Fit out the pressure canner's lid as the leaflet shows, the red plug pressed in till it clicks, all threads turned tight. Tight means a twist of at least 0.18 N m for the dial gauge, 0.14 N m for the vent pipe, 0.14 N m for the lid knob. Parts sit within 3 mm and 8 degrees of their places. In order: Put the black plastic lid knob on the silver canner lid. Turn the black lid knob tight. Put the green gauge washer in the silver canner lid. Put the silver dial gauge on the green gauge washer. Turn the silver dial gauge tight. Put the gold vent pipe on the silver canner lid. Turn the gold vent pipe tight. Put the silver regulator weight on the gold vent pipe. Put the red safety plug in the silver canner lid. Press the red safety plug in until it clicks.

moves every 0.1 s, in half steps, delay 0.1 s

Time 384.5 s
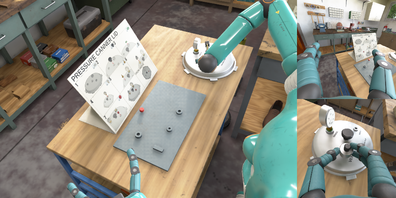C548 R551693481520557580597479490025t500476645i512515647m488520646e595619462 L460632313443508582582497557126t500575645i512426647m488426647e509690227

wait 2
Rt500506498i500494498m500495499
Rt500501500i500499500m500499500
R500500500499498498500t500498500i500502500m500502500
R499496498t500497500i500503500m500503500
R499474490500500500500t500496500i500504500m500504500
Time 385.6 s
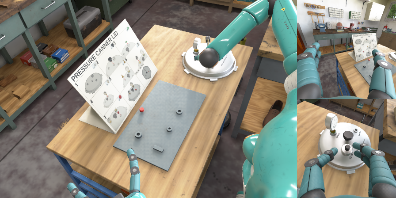C548 R548684476514563577599486494042t500468645i512526647m488528647e600615462 L460632313443508582582497557126t500575645i512426647m488426647e509690227

R414486436444474569500m500502500
R406500437450478563500
R403508433461482550500
R397516429471488534500e452492502
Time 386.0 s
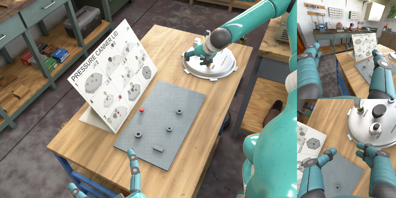C548 R529679462469582548595531507048t500467645i512532646m488532647e615614461 L461632313443508582582497557126t500575645i512426647m488426647e509690227

R397520429479492521500
R397522429485494513500
R400528432485496507500
R398530433480498489500e375498475
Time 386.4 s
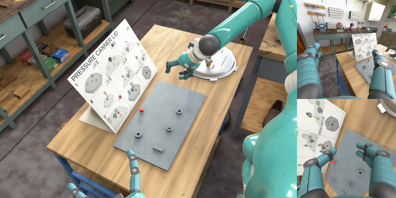C548 R509682447452582532587548507048t500467645i512532646m488532647e598613461 L460632313443508582582497558126t500575645i512426647m488426647e509690227

R401532436477500472500e361498456
R409532442476500463500e366508444
R422532450477502459500
R430524456479502458500
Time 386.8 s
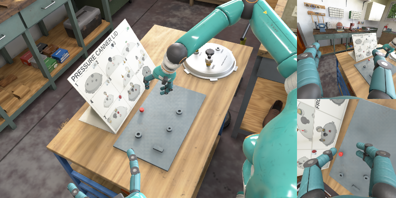C548 R485690431467593516594533500048t500467645i512532646m488532647e569614452 L460632313443508582582497558126t500575645i512426647m488426647e509690227

R441524464482500462500
R453518470484500469500
R472512483490502480500
R485506492495502491500
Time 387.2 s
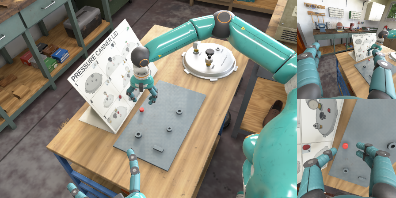C548 R473695422496600502600504497048t500467645i512532646m488532647e547622438 L460632313443508582582497558126t500575645i512426647m488426647e509690227

hold
R498500501500500500500
hold
hold
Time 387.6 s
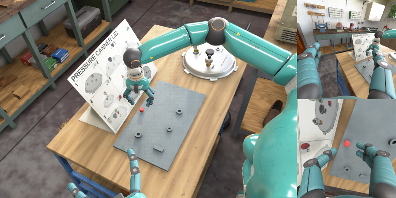C548 R471696421500600500600500496048t500467645i512532646m488532647e543625435 L461632313443508582582497557126t500575645i512426647m488426647e509690227

hold
R500510500t500505500i500495500m500495500
R500524500
R500538500t500505500i500495500m500495500
R498544501t500505500i500495500m500495500
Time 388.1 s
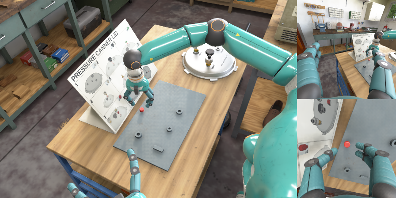C548 R471698421500600500600500496042t500470645i512529647m488529647e543626435 L460632313443508582582497557126t500575645i512426647m488426647e509690227

R498540501t500505500i500495500m500495500
R500528500t500505500i500495500m500495500
R502516499t500505500i500495500m500495500
Rt500505500i500495500m500495500
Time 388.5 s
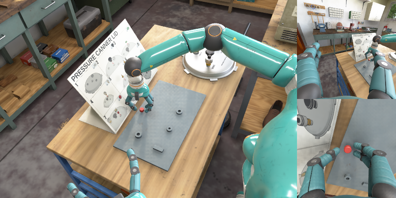C548 R471707421500600500600500496031t500475645i512524646m488524647e542631435 L460632313443508582582497557126t500575645i512426647m488426647e509690227

Rt500505500i500495500m500495500
Rt500505500i500495500m500495500
Rt500505500i500495500m500495500
Rt500505500i500495500m500495500
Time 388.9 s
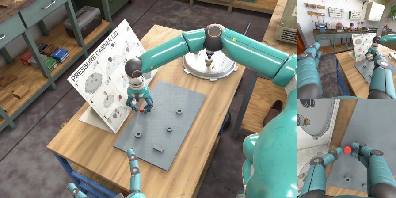C548 R471707421500600500600500496020t500481645i512518646m488518647e542631435 L460632313443508582582497557126t500575645i512426647m488426647e509690227

Rt500505500i500495500m500495500
Rt500502500i500495500m500495500
Rt500504499i500497499m500497499
Rt500512494i500492496m500491496
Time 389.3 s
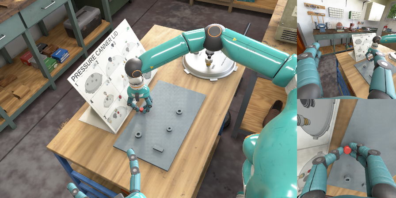C548 R471707421500600500600500496012t500485646i512514647m488514647e542631435 L460632313443508582582497557126t500575645i512426647m488426647e509690227

Rt500520490i500487493m500486493
Rt500521489i500485493m500485493
Ri500484494
Rt500519491
